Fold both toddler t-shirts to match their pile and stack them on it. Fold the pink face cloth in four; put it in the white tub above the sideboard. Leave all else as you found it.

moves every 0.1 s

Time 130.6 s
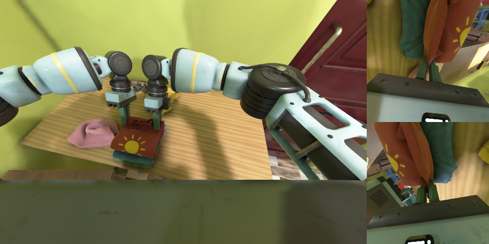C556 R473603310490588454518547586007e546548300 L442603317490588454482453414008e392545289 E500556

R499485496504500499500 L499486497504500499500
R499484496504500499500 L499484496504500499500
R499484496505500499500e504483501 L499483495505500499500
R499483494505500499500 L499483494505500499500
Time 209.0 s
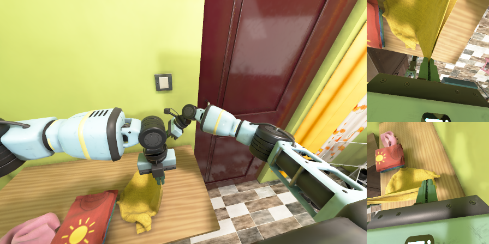C533 R470607367429570494491500600003e567568319 L480607311501600495598500519002e407543289 E488533

R509508502500499499500 L509508502
R509507502 L509508502
R508506502500499499500 L508507501
R505504501 L505504500
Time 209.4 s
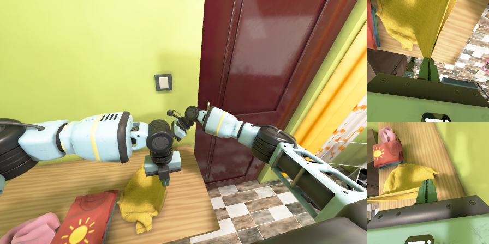C533 R473610368430571493490500600003e569570319 L484610311501600495598500519002e411545290 E488533

hold
hold
hold
hold
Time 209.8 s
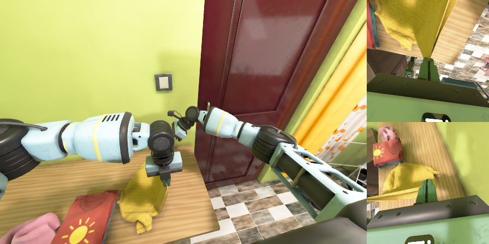C533 R474610368430571493490500599003e569570319 L485611311502600495598499519002e411545290 E488533

R500501500 L500501500
R500502500
R500502500 L500501501
L500501501
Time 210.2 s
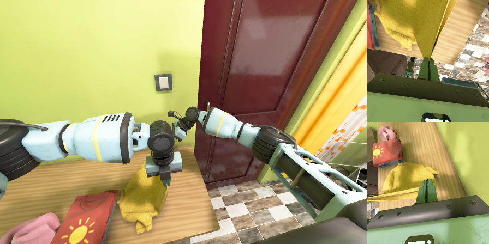C533 R474611368430571493490500599003e569570319 L485611311502600495598499519002e411545290 E488533

hold
hold
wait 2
E508500
E526500
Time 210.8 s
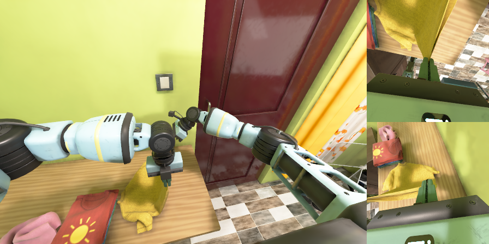C533 R476611368430571494491500600003e570570318 L486611312501600495598499517002e412545292 E489533

E545500
E550500
E536500
hold
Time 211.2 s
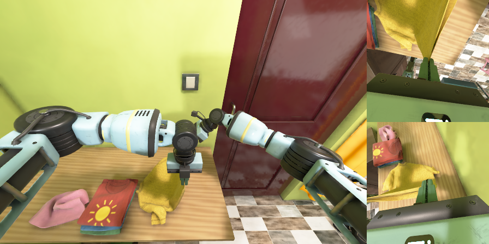C533 R502611370430571507510500600003e586570303 L502611313501600495600499499002e425545306 E499533

hold
hold
hold
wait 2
R503503500500499500500 L504503500
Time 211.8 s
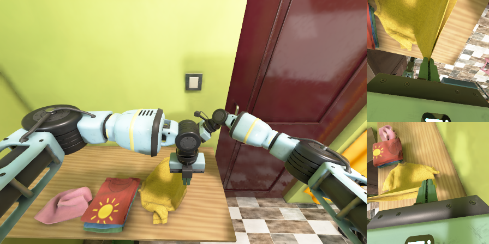C533 R504611370430571508511500599003e587570302 L503611313500600495600499498002e426545307 E500533

R507506500 L508507499
R510509500 L511509499
R511509499500499499500e505500498 L512510500
R511509499e505500499 L512511500
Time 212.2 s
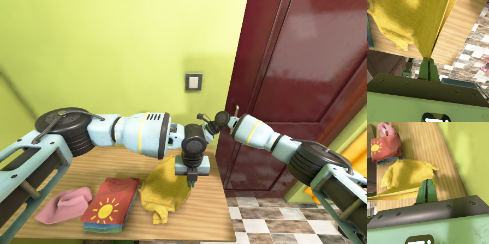C533 R508615370430572507509499600003e588571301 L507615313500600495600500498002e431547308 E500533

R512510500500499499500 L512511499500500499500
R513513500499499499500 L513512500
R513511500500499499500 L514513500501500499500
R514513499500498499500 L515514500
